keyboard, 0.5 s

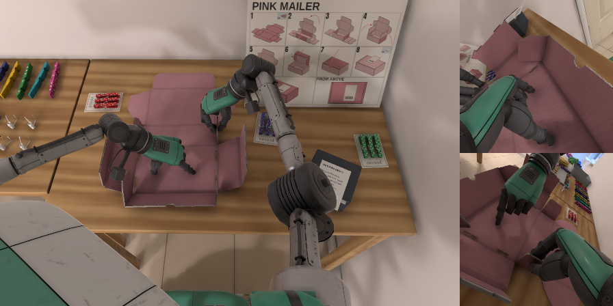R -40 730 491, -1 99 -11, -100 -1 -2, 1, tips 15 37 125, 24 53 126, 6 52 126, -10 40 66, -22 39 59. L -155 767 372, 0 100 2, -100 0 2, 64, tips 16 8 124, 14 -98 126, 6 -45 63, -10 -42 56, -22 -41 51. Base. Camera 781, 0 87 49, 100 0 0

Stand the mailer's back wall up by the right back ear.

R> a4 r5 s11 i11 x1 thumb 3 23 -12 index -3 -11 -6 middle -1 -10 -7 ring 0 0 -3 little 1 0 -3 L> x15
